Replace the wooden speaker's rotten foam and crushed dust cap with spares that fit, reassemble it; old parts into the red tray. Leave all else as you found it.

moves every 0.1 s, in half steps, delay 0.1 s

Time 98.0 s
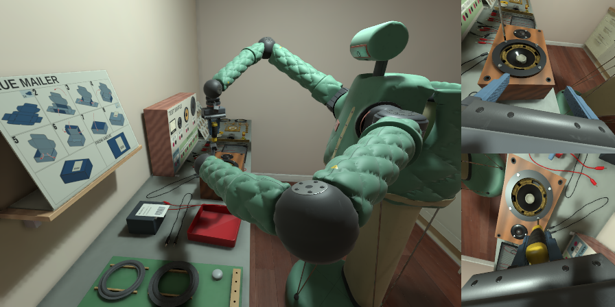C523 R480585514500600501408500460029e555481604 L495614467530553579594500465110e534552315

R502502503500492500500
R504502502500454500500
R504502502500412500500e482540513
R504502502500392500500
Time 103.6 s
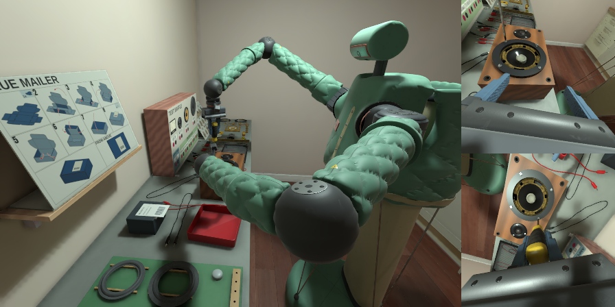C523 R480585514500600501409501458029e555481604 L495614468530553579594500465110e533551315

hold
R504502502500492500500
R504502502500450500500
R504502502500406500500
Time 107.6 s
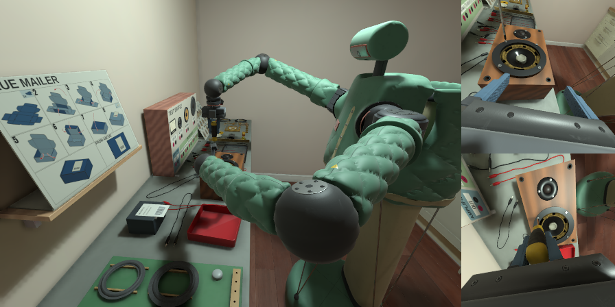C523 R480584514500600500597500477029e552503615 L495614468530553579594500465110e534551315

R504496502501612502500e495476480
R504496502501610502500
R503496501498610501500e494474478
R503496501498608501500
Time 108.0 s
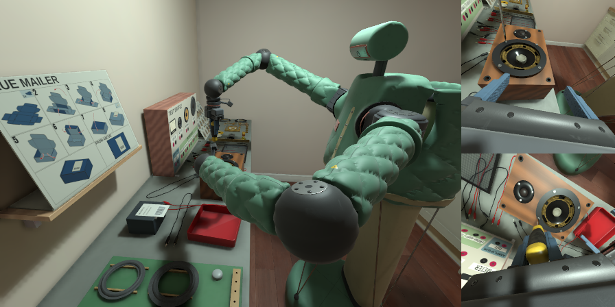C523 R480585514499600500548501412029e553496613 L495614468530553579594500465110e534552315

R504496502500612500500
R504496502500610500500e494472471
R501496502500612500500
R503496501501610502500
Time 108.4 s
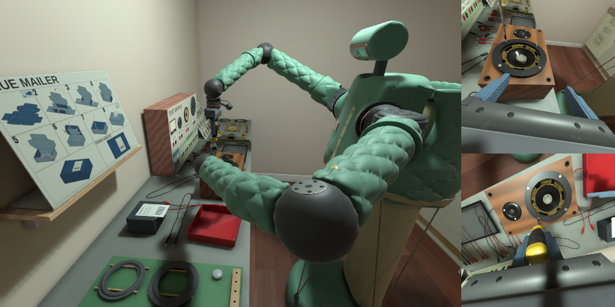C523 R480584514500600500457500410029e555486608 L495614468530553579594500465110e534552315

R503498501500612500500e493468465
R503496501500606500500
R503494501500566500500
R504498502
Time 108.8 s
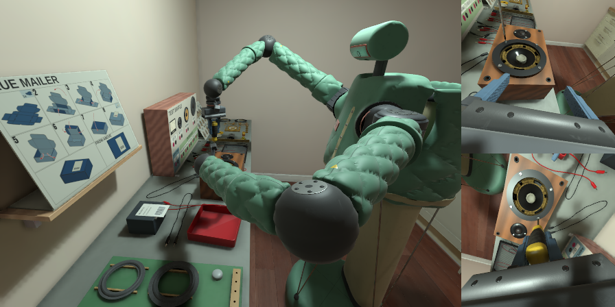C523 R480584514500600501408500460029e556479602 L495614467530553579594500465110e533551315

hold
R502498503500500500500
hold
R503504501e483520499
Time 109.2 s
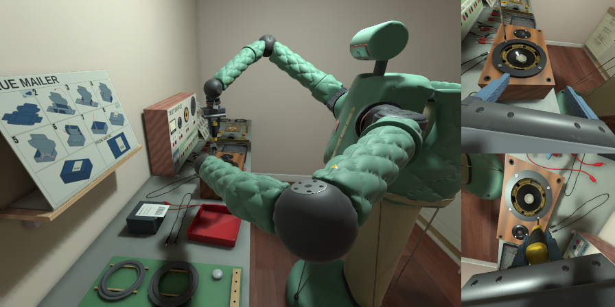C523 R480585514500600501408501461029e556479602 L495614468530553579594500465110e533551315

R504512500e479532503
Re482528501
R504502502500494500500e483528503
R502502503500462500500e480546514
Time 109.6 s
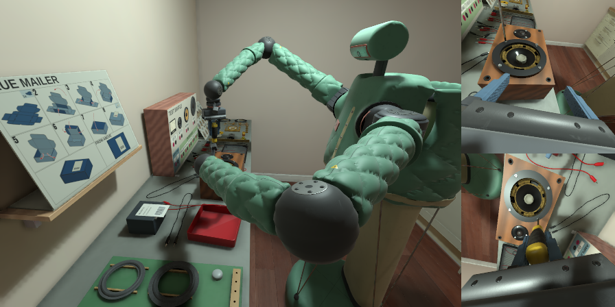C523 R480586514500600501408500460029e555482604 L495614468530553579594500465110e533551315

R502502503499426498500
R502502503499404498500
R504502502500396500500e483546515
R504502502500392500500
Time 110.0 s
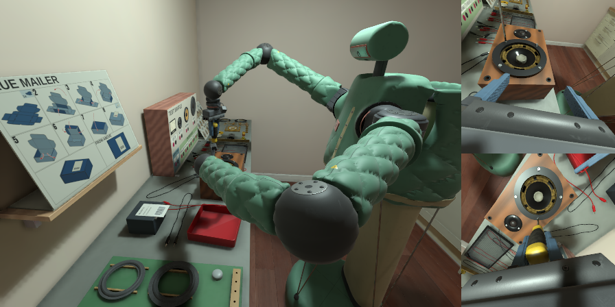C523 R480586514500600501452501412029e553491609 L495614468530553579594500465110e533552315

R504502502500388500500e484544512
R502502503500390500500
R502502503499388498500
R502502503499388498500e486540508
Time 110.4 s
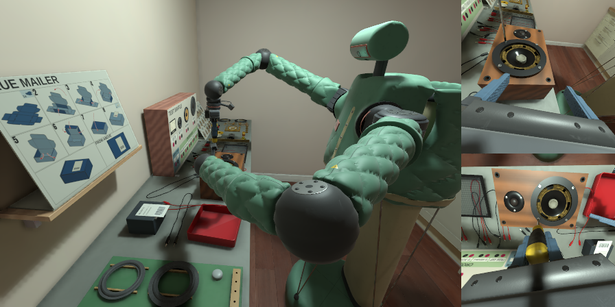C523 R480586514499600501523501403029e553496612 L495614468530553579594500465110e533551315

R502502503500388500500
R504502502500390500500
R502502503500390500500e486538504
R502502503500386500500
